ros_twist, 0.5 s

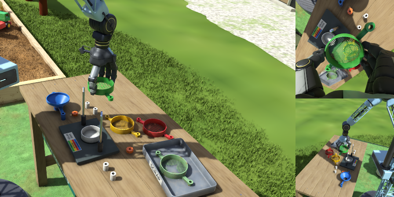R 356 505 1001, 0 0 -100, -23 97 0, 108, tips 0 -67 176, 30 58 178, 0 64 178, -30 58 178. Base. Camera 1096 -392 1652, -41 75 -52, 83 54 12

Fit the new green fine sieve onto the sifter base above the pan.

twist: {linear: {x: 0.044, y: -0.140, z: 0.050}, angular: {x: 0.00, y: 0.00, z: -0.03}}
gripper: {position: 0.094}
thumb: {thumb_x: 0.000, thumb_y: 0.000, thumb_z: 0.000}
index: {index_x: 0.000, index_y: 0.000, index_z: 0.000}
middle: {middle_x: 0.000, middle_y: 0.000, middle_z: 0.000}
ring: {ring_x: 0.000, ring_y: 0.000, ring_z: 0.000}
cmd_vel: {linear: {x: 0.000, y: 0.000}, angular: {z: 0.000}}
